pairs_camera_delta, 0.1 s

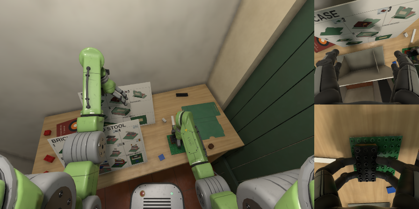R 133 214 866, 0 56 83, 19 81 -55, 41, tips 18 -30 131, 18 27 130, -18 28 130, -18 -29 130. L -234 -19 697, 0 57 82, 100 0 -1, 126, tips 18 74 147, 18 -74 147, -18 -74 147, -18 74 147. Base. Head 0 55. Camera 863, 0 -57 -82

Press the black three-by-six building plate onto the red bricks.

R: position x=+0 y=+0 z=+0 rotation rx=-0.2 ry=+0.0 rz=+0.0 grip=-15 thumb thumb_x=+0 thumb_y=+1 thumb_z=+0 index index_x=+0 index_y=-3 index_z=+0 middle middle_x=+0 middle_y=-4 middle_z=-1 ring ring_x=+0 ring_y=+4 ring_z=-2 | L: position x=+0 y=+0 z=+1 rotation rx=-0.1 ry=+0.0 rz=+0.0 | base forward=+0 left=+0 turn_left=+0.0 | head pan=+0.1 tilt=+0.0
